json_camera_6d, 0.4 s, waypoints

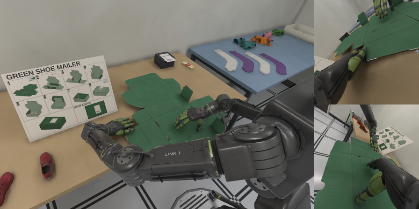R 159 122 972, -34 72 60, -93 -17 -33, 96, tips 15 -13 123, 21 104 125, 4 106 125, -13 107 122, -28 103 103. L -183 167 941, 2 62 79, -58 65 -50, 27, tips 55 -104 73, 26 -141 101, 4 -151 105, -18 -145 98, -40 -121 88. Base. Camera 1516, 12 -74 -66
{"right": {"position": [0.159, 0.122, 0.972], "rotation": [0.135, 0.669, -0.730, -0.930, -0.169, -0.327], "gripper": 0.096, "thumb": [0.015, -0.013, 0.123], "index": [0.021, 0.104, 0.125], "middle": [0.004, 0.106, 0.125], "ring": [-0.013, 0.107, 0.122], "little": [-0.028, 0.103, 0.103]}, "left": {"position": [-0.183, 0.167, 0.941], "rotation": [0.816, 0.445, -0.368, -0.578, 0.648, -0.496], "gripper": 0.027, "thumb": [0.055, -0.104, 0.073], "index": [0.026, -0.141, 0.101], "middle": [0.004, -0.151, 0.105], "ring": [-0.018, -0.145, 0.098], "little": [-0.040, -0.121, 0.088]}, "base": [0.000, 0.000, 0.000]}

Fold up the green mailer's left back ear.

{"right": {"position": [0.160, 0.125, 0.976], "rotation": [0.137, 0.667, -0.733, -0.928, -0.173, -0.331], "gripper": 0.096, "thumb": [0.015, -0.012, 0.123], "index": [0.021, 0.106, 0.125], "middle": [0.004, 0.107, 0.125], "ring": [-0.013, 0.107, 0.122], "little": [-0.028, 0.104, 0.103]}, "left": {"position": [-0.156, 0.157, 0.959], "rotation": [0.815, 0.447, -0.368, -0.579, 0.643, -0.502], "gripper": 0.027, "thumb": [0.055, -0.104, 0.075], "index": [0.026, -0.143, 0.097], "middle": [0.004, -0.154, 0.101], "ring": [-0.018, -0.145, 0.098], "little": [-0.040, -0.122, 0.086]}, "base": [0.000, 0.000, 0.000]}
